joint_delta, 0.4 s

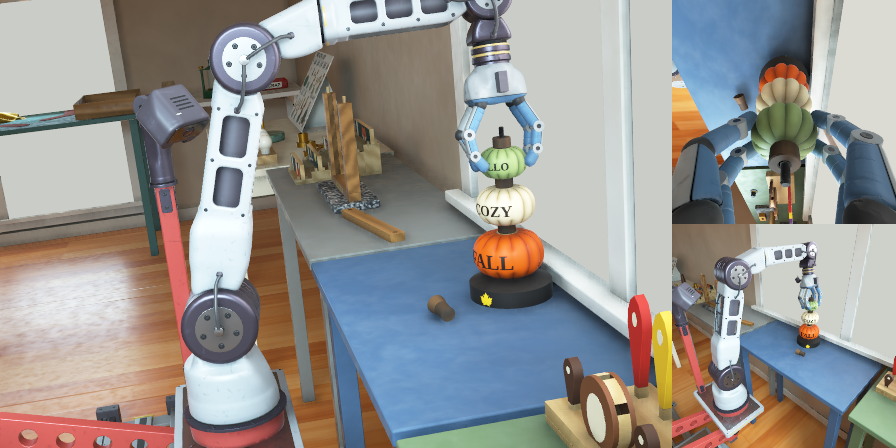R joints 6 7 81 -10 91 -4, 765 -96 222, -1 -18 -98, 100 -4 0, 56, tips 19 -36 146, 18 36 147, -18 36 146, -18 -35 146. Torso joints 76. Camera 315 -1431 512, 13 96 -25, 98 -16 -11

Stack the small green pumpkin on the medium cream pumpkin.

R500500498500502500503t500498500i500501500m500501500r500498500
